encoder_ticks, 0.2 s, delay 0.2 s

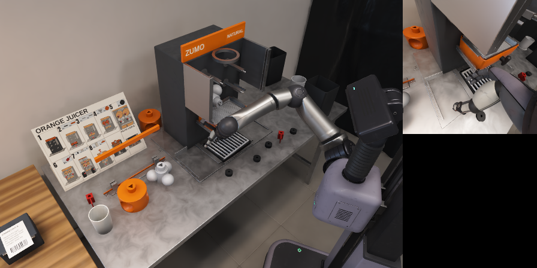R joints 126 27 58 91 87 85 -22, 585 -112 901, 47 21 -86, 4 -98 -22, 56, tips 12 5 105, 20 73 106, 5 74 106, -8 34 55. Torso joints 603. Base. Camera 267 736 1775, 28 -68 -68, -92 -38 0
3481,2355,2708,3087,3038,3011,1794,56,12,5,105,20,73,106,5,74,106,-8,34,55,603,0,0,2048

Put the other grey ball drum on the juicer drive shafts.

3393,2192,2697,2811,3091,3086,1407,56,13,5,105,20,73,106,5,74,106,-8,34,55,603,0,0,2048
